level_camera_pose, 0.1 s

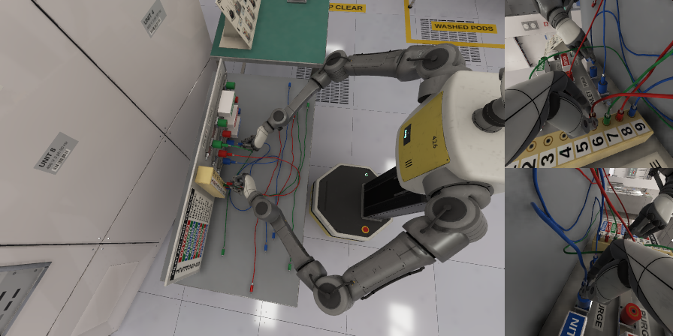R -121 1048 465, -86 50 14, -16 0 -99, 2, tips 16 37 135, 17 61 136, 7 48 68, -11 47 60. L -159 969 239, -85 50 13, -15 0 -99, 1, tips 17 -39 133, 18 -63 135, 7 -48 67, -11 -47 60. Base. Camera 1877, -7 95 31, 100 7 0
R470762366414550514484500401002t500500500i500500500m500500500r500500500 L460742310415550513485500401001t500500500i500500500m500500500r500500500 B500500500

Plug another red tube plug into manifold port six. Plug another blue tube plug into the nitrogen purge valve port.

R469762366414550514484500401000t501513496i502487496r500499500 L460742310415551513485500401000t500493498i501507498m500500501
